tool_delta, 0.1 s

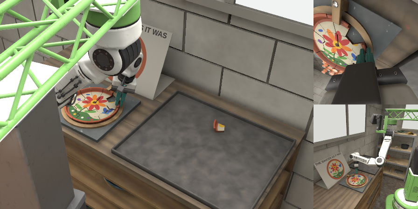R -149 1070 1324, -25 97 0, 97 25 1, 8. Base. Camera 1970, 0 63 77, 100 -1 0

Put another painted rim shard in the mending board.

R500502503505500500493 B500500500
